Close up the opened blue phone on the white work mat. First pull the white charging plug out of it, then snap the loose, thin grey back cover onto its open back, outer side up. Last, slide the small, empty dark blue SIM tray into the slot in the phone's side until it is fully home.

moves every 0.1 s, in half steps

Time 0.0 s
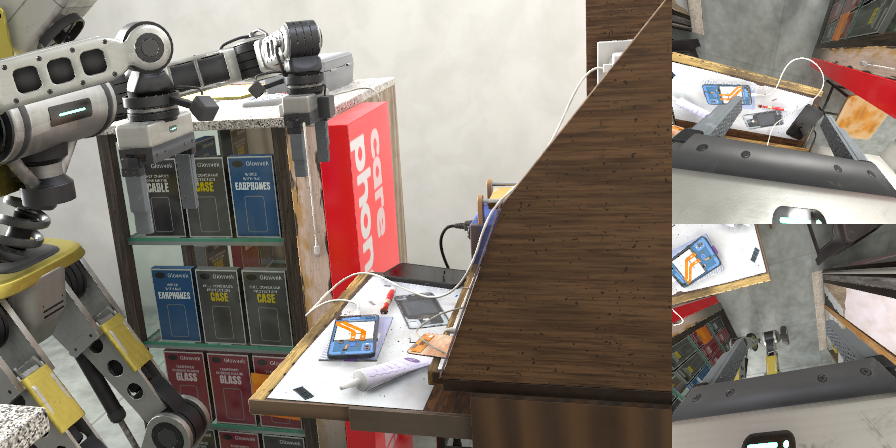C516 R438566509500600500470500405110e372522483 L482572604500600500530500595110e457527671

R500500500500500500460 L500500500500500500460
R511504505500498498460 L503502494500488500460
R530508515499496492460 L508504485500472500460
R557514528498494486460 L513506473500450500460
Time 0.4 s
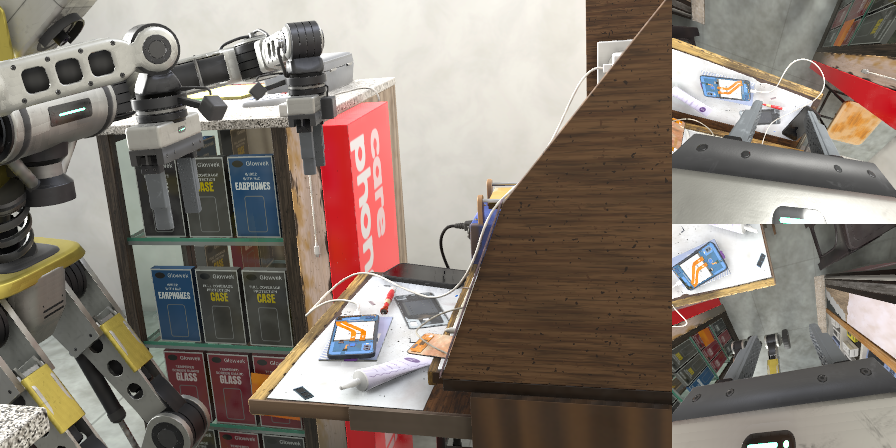C516 R443567512504600500472501404053e374522484 L483572602500600500516500599044e458527669

R578518539498492482460 L518508464500430500469
R590520544496490477463 L521512458500420500500
R591518546497490475500 L523512458500416500500
R591514546497490475500 L523510458500416500500
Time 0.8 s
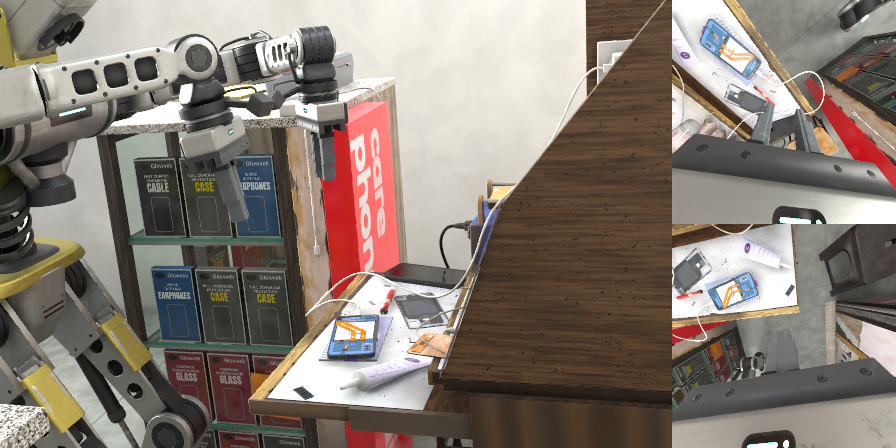C516 R462571522520598498479503402000e386523489 L488575593500600500456500590028e458527659

R591512546494490477500 L521510456500416498500
R589512546494490477500e554500536 L521510456500416498500
R589510546495490475500 L523510458500418500500
R588508546495492475500 L521510458498420500500
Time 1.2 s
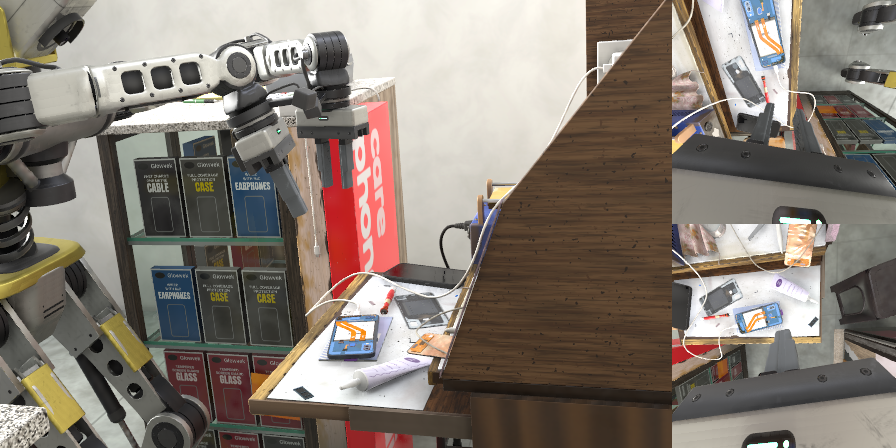C516 R482573532537593496487502401000e398524497 L493577583499600500411499546028e457528647

R582508543494492477500 L519512460498422498500
R563504533496494483500 L515508470500440498500
R536500518497496490500 L510504483500466500500
R515500506 L503500492500486500500
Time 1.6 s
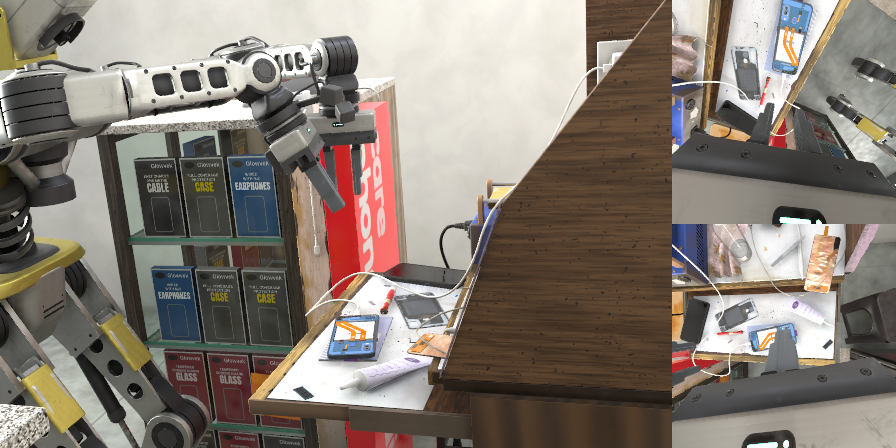C516 R493574538546589496491500400000e405525504 L496579578500600500401500510028e455529637

R506500501
hold
hold
hold
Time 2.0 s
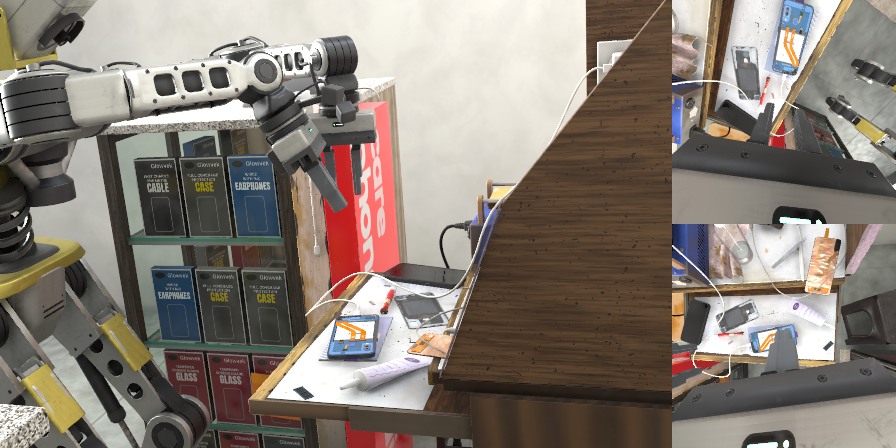C516 R494574538547588496491500400000e406526504 L495578577500600500400500510028e455529637

R498504500 L500504500
R500512500e498510500 L500512500e500510502
R500526500e500524500 L500526500500498500500e500522502
R500536500e500532500 L502536500e500532502
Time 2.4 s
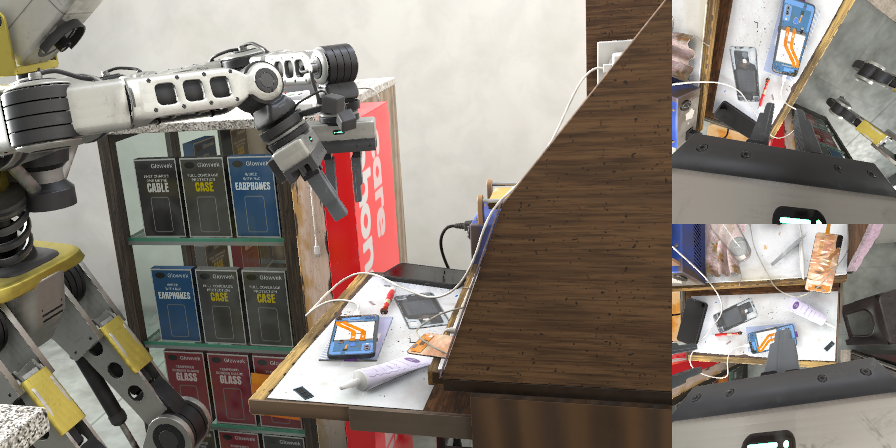C516 R494579538546588496491500400000e406528504 L495583577500600500400500509028e455531637

R500542500e500536500 L502542500500500500500e500538502
R500542500e500540500 L500544500e500540502
R500538500e500540500 L500540500e500540502
R500536500e500538500 L500536500e500538500
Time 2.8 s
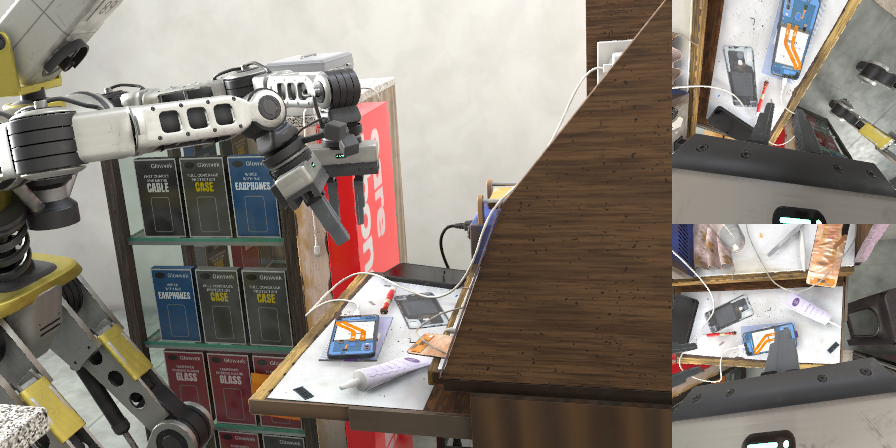C516 R494588538546588496491500400000e406537504 L496592577500600500400500509028e455540637

R500538500e500538500 L500538500e500538500
R500538500e500536500 L500536500e500536500
R500536500e500536500 L500534500e500536500
R500536500e500536500 L500536500e500536500
